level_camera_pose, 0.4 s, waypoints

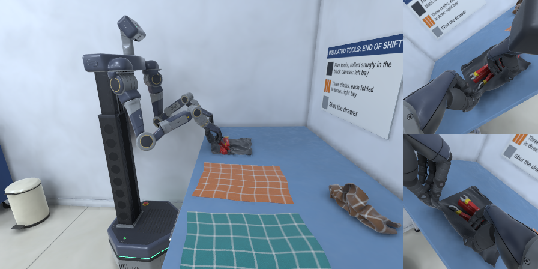R 52 423 1223, -2 98 20, 96 -4 27, 22, tips 15 28 124, 21 65 125, 4 64 125, -13 65 122, -27 67 110. L 27 375 1335, 9 98 -15, -98 12 15, 0, tips 14 -38 126, 21 -50 125, 4 -49 126, -13 -47 122, -28 -49 110. Base. Camera 1282, -1 30 95, 100 4 0
R513606556498598520596496527022t500500500i500500500m500500500r500500500l500500500 L507594584509598485402512515000t500500500i500500500m500500500r500500500l500500500 B500500500

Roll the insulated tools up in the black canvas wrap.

R512606555498598520596496527010t500504500i500493500m500492500r500491500l500490500 L507593583510596475402514515000t503477492i499512495m501507496
